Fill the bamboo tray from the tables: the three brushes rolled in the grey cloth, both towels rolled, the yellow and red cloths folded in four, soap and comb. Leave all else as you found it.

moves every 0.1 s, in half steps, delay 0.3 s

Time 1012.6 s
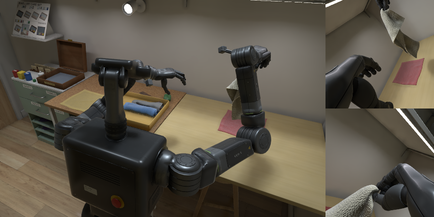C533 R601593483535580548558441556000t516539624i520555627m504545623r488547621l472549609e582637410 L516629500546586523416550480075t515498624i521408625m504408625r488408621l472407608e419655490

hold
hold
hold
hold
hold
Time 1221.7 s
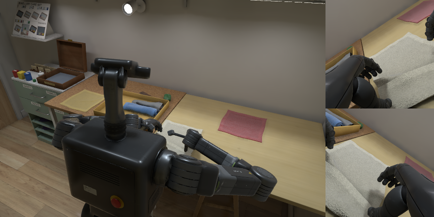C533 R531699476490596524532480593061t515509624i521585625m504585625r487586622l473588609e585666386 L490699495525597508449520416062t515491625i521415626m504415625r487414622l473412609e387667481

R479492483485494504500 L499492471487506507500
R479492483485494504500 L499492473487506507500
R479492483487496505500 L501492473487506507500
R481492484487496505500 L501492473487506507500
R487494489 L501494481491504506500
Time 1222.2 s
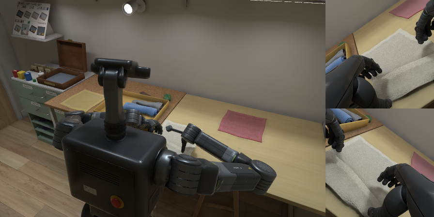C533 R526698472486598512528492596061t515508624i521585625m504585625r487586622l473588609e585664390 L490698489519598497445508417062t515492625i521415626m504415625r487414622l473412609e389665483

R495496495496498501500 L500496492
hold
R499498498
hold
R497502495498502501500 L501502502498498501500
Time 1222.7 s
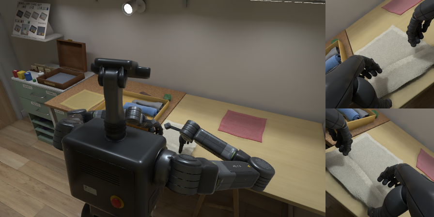C533 R523697469483598504526500597061t515508624i521585625m504585625r487586622l473588609e585663392 L490697484514598490442500418062t515492625i521415626m504415625r487414622l473412609e392664484

R493510489492504502500 L502510506492496502500
R490516486489506505500 L504516507489494505500
R490518484489506505500 L504518509489492505500
R491518482489508505500 L506516509489492507500
R491516482487506505500 L504516509489494505500
R492516486488506503500 L504514507491496504500
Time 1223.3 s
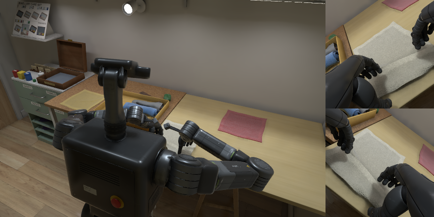C533 R522700467481598500528506596061t515508624i521585625m504585625r487586622l473588609e584664393 L490700485512598485445494417062t515492625i521415626m504415625r487414622l473412609e393664484

R496514493 L501514504495498503500
R497514497498500501500 L500512500497498503500
R499514498 L500512500
R499514498498500501500 L500510500
R499514498498500501500 L500510500
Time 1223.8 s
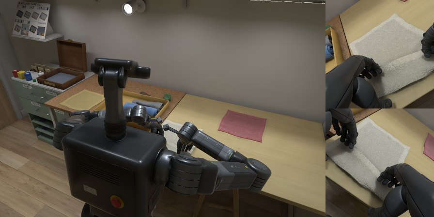C533 R520704464478597493532514594061t515508624i521585625m504585625r487586622l473588609e583666393 L491704487509597478449485415062t515492625i521415626m504415625r487414622l473412609e396666484

R498510501 L497508497498500501500
R499506498 L496504491
L493500487
R499502498 L493498487
L493498487
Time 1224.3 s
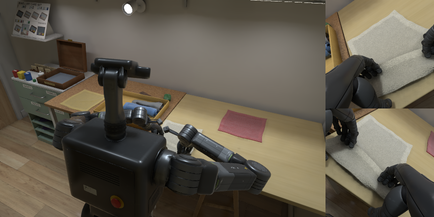C533 R520707464477597492532515594061t515508624i521585625m504585625r487585622l473588609e583667393 L491706487508597477449484415062t515492625i521415626m504415625r487414622l473412609e396667484

L493498487e492496502
L492498486r501501500e492496502
Rm500501500 L494498485
L494498485m499500501
Rr501501500 L495498487
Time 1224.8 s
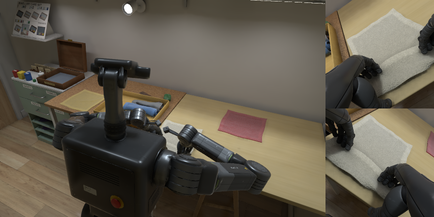C533 R520707464478597492532515594061t515508624i521585625m504585625r487585621l473588609e583667393 L489706484508597477449484415062t515492625i521415626m504414625r487414622l473412609e394666484

Rm499502501 L492498486
Ri500501500 L492498486m500501500
Rr500502500 L492498486r499500500
L493498487m500502500
Ri499501500 L495500489
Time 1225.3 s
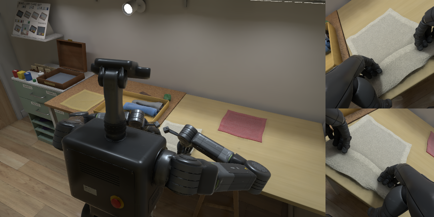C533 R520707464478597492532515594062t515508624i521585625m504585625r488585621l473588609e583667393 L488706481508597477449484415063t515492625i521415626m503414626r488414622l473412609e394667483

hold
Rm500502501 Lm501501499
Ri501500500r499501501 L499498498
Ri501500500
hold
Rm500503500 Lr501499500
R499502498499498502500 L499492498501504498500
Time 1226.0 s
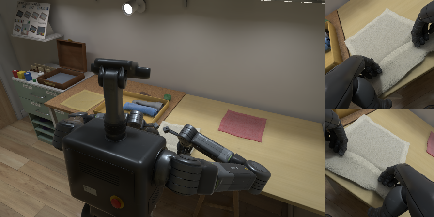C533 R520707464478597492532515594062t515508624i521585625m504585626r488586622l473588609e583667393 L487706479508597477449484415062t515492625i521415626m504415625r487414622l473412609e393667483

R501502496501494502500 L499486498501506498500
R501502496502492501500 L499480498501508498500m499500500
R501502496502492499500 L501482496501506498500
R499502496502496499500r500502500 L497488490503504497500r499500500
R499502496502498499500 L495496483504502499500
R498502494504500499500 L494500477506500498500
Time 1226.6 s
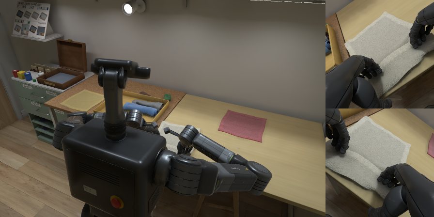C533 R520707464478597493528513595062t515508624i521585625m504586625r487586622l473588609e583667391 L487704479509597477446486417062t515492625i521415626m504415625r488414622l473412609e392666483

R498502494504500499500e503496495 L494500477
R497502495504500499500m500501500r500501499 L495506483503500497500
R497502495504500499500 L497512490504500499500
R498504492504500499500 L499514496506500498500
R498502492504500499500 L499512496505500497500
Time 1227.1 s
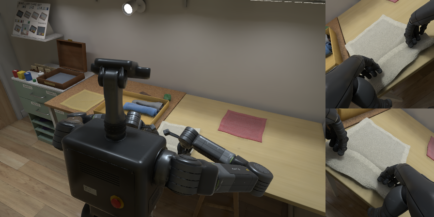C533 R520707463479598496528510596063t515508624i521586625m504587625r487587622l473588609e584667390 L486704475510598481445490417062t515492625i521415626m504415625r487414622l473412609e391667482

R498502492503500497500m500499500 L499512496505500497500
R496504491505500497500r500499501 L499514496506500498500
R495506489509500496500m500498500 L498510494510500497500
R494506485513500495500r500498501 L496508491515500494500m500499501
R494508483515500494500m500498501 L496508491516500492500
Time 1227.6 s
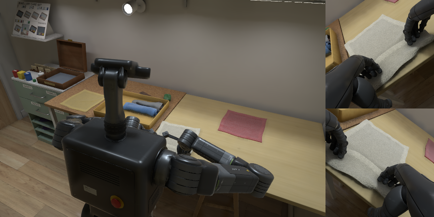C533 R520708462481598500528505596063t515508624i521586625m504587625r487587621l473588609e584668389 L486708474512598485444495417062t515492625i521415626m504415625r487414622l473412609e390670480

R493508481517500494500m500498501r500498500 L495508489516500492500m501499501
R491508482517500494500r500498500 L495508489516500492500r501501500e491510490
R491508482516500492500m500497500 L495508489517500494500m501500500
R492508484516500492500 L497508490517500494500
R494508483516500492500 L497508488516500492500r500502500
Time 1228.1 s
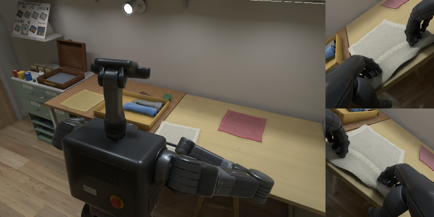C533 R519709460487598512528492596063t515508624i521586625m504586626r488586622l473588609e584670385 L485709473518598497445508417063t515492625i521415625m504414626r487413622l473412609e388673478

R494510485522500490500 L495510489522500490500
R495512487526500489500 L495512489526500489500
R495514487530500488500e488522470 L495512489529500486500m499501500
R495512487530500488500 L496512491529500486500
R495514487531500486500 L494514491531500486500
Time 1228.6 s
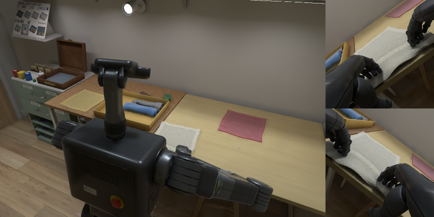C533 R518711457496595531526472592062t515508624i521586625m504585626r488586622l473588609e581677378 L485711471526595516446528421063t515492625i521415625m505414626r488414622l473412609e385678474

R493514489531500486500 L496514491531500486500m500502500r500499500
R493514489532500488500m499498499r500500499 L496514491531500486500e489520474
R493514489530500488500 L496514493529500486500m500502499e492518477
R495514489529500486500r500501500 L496514493530500488500e494518479
R495512489528500487500m500499500 L496514493528500489500
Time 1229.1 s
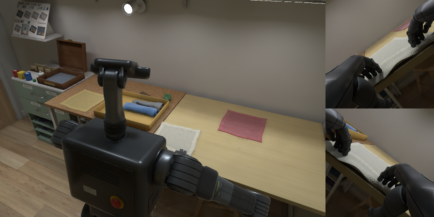C533 R517714456506584554521446581062t515508624i521586625m504585626r488585622l473588609e578682371 L484714470538584540451554432062t515492625i521415625m504414626r488414622l473412609e381684466

R496508493520500491500 L497508495518500491500m500501500
Ri499499500m501499500 L499502498507500496500
L500500500
hold
L500500500i500501500
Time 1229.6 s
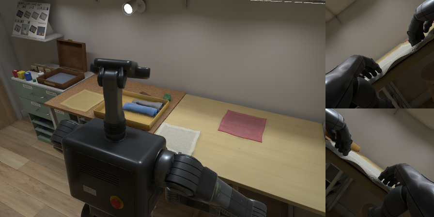C533 R516716454513571569515430570062t515508624i521586625m503585625r488586622l473588609e575686367 L484716469544572554457570443063t515492625i521414625m504415625r488414622l473412609e380687462

hold
R500500500
Ri500498500 Lm500501501
L501502502i500502500
Ri501498500
hold
L500500500
hold
Ri500499500 Lm501501500
R499500498m500500501 L499500496
R497500495 L497500495501502502500
R496500493498498499500 L496500493i499502500m500501499
R496500493 L497500495
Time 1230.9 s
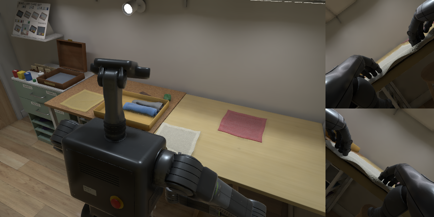C533 R516716454513571569515430570062t515508624i521585625m504585625r488586622l473588609e575686367 L484716469544572554457570443062t515492625i521415625m504415626r488414622l473412609e380687462

R498500494 L497500495
R499500496i499499500m500498499 L497500497
R499500498
Li501502500
Rm500498500
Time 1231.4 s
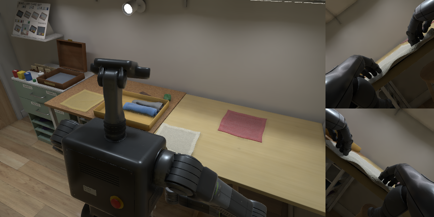C533 R515716453513572568514430570063t515508624i521586625m504586626r488586622l473588609e575686366 L483716468544572554456570444062t515492625i520415625m504414625r488414622l473412609e379687462

Rm500498500
Rt500502500i500496500m500496500r500497500l500498500 Lt500498500i500504500m500503500r500503500l500502500
R501498502t500508500i500491500m500491500r500492500l500492500 L501498502t500492500i500508500m500508500r500508500l500508500
R501496502t500512500i500488500m500488500r500488500l500489500 L502496501t500488500i500512500m500512500r500512500l500511500
R501494504t500511500i500488500m500488500r500488500l500490500 L503494503t500489500i500512500m500512500r500512500l500511500
R501496504t500510500i500488500m500487500r500489500l500491500 L503496503t500490500i500512500m500512500r500511500l500509500
R501496504t500501499i500498499m500498499r500496500l500497500 L503496503t500499500i500502500m500501500r500505500l500503500
R501498504t501506499i500495499m500496499r500495500l500497500 L502498501t501494499i500505499m500503499r500505500l500503500
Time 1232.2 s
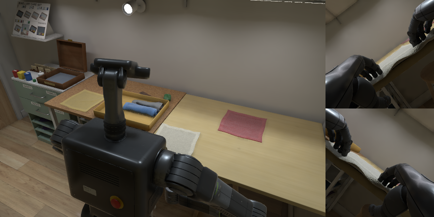C533 R515715453513571569514430570045t515518625i521578626m504579626r488576622l473577609e575686366 L483715468544571554456570444045t515482625i521422626m504422625r488423622l473423609e380687462

R501498504t500502500i500494500m500499499l500498500 L502498501t500498500i500506500m500500499
R501494504i500496501m500499500 L503496503i500503500m500502500r500504499l500503500
R499494504t500501501i500495500e504496509 L503496503t500494499i500505499m500503500r500504499
R502494506t500503500i500497499m500497500r500496499l500498500 L503494503t500499500i500504499m500504500r500502499l500501500
R502494506t501509498i500494498m500495499l500497500 L503494505m500504500r500501500
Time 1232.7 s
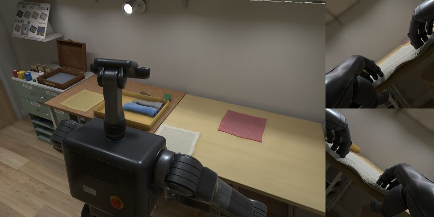C533 R516714454513572568514430570034t515524624i521573626m504575625r487571622l473572610e575686367 L484714469544571554456570444034t515476624i521428626m504425625r488429622l473428609e380687462

R502494506t500501500i500498500m500495500r500500499l500500499 L503494505500502500500t500501500i499500500m500499500r500502500l500501500
R501494504t500502500i500499500m501500500r500498500l500498500 L503494503t500494499i500503500m499500500r500503500l500502500
R499492504t500505499i500497500m500499500 L501494504t500501500i500501500m500501500r499500500l500499500
Rt500497500i501500500m500498500r500501500l500501500 L501494502t500498500m500501500r500502500l500502500
Ri500501500r500502500 L501496502t500504500m500503500r500498500l500498500
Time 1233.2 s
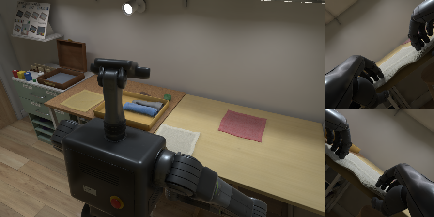C533 R516713455513572568514431571025t516529624i521568625m504570625r487568621l473569609e576685368 L484713470544572554455570444029t515474624i521431625m504429625r488432622l473430610e380686463

Rt499494501 Lt500502500
hold
hold
hold
hold
R501498502t500506500i500496500m500495500r500495500l500495500 L500498500t500496500i500504500m500504500r500505500l500505500
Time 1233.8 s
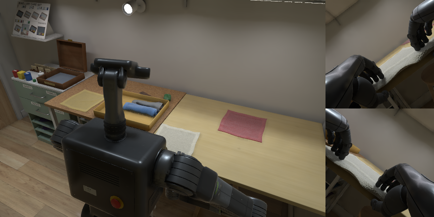C533 R516712455513572568514431570028t515525624i521569625m504568625r487568621l473570609e576685368 L485712470545572554455570444027t515474624i521432625m504432625r487431621l472429610e380686463

R501496502 L501496502
R501494502i500496500m500495500l500495500 L502494501m500504500r500505500l500505500
R501494502t500505500i500496500m500495500r500495500l500495500 L502494501t500497500i500504500m500504500r500505500l500506500
R501494502t500504500i500496500m500495500r500495500l500495500 L502494501t500497500i500504500m500504500r500505500l500506500
R501494502t500504500i500496500m500495500l500495500 L501494502i500504500m500504500r500505500l500506500
R501494502t500505500i500496500m500495500r500496500l500496500 L501494502t500497500i500504500m500505500r500504500
R501494504i500496500 L501494502t500497500i500504500m500505500r500503500
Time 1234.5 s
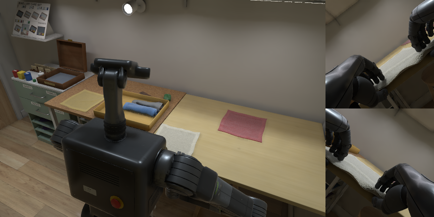C533 R516711456513572568514431570014t515533624i521563625m504561626r487561621l473563609e576685369 L485711470544572554455570444017t515469624i521438625m504437625r487439622l472437610e380686464

Rt500501500i500499500m500499500r500497500l500498500 Lt500497500i500504500
R501496502t500506498i500497499m500497499r500495500l500495500 L501496502t500497500
R501494502t501511496i500494498m500496498r500495500 L501496502t500496500
R501494502t501513496m500495498 L502494501t500496499i500503499m500502499r500506500l500506500e506496509
R501494502t501512496i500494498 L502494501t501491497i500506498m500504499
